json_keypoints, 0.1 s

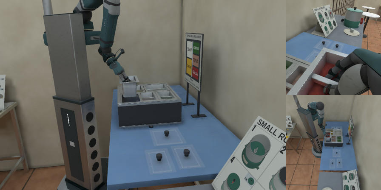R 14 -364 1026, 39 -37 -84, -77 -63 -8, 5, tips 14 35 124, 24 56 125, 5 56 125. Base. Camera -961 -1105 1326, 80 52 -30, 54 -84 -4
{"arm": {"points": [-33.0, -319.7, 1127.1, 23.6, -356.1, 1027.0, 4.0, -372.2, 1025.0], "thumb": [14.0, 35.4, 124.3], "index": [23.6, 56.1, 125.3], "middle": [4.6, 55.6, 125.0]}, "base": [0.0, 0.0, 0.000]}

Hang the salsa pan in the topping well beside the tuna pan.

{"arm": {"points": [-33.7, -318.0, 1115.2, 21.3, -356.8, 1015.3, 5.8, -369.3, 1013.7], "thumb": [19.0, 59.7, 114.8], "index": [20.9, 42.6, 119.5], "middle": [5.1, 44.3, 118.9]}, "base": [0.0, 0.0, 0.001]}
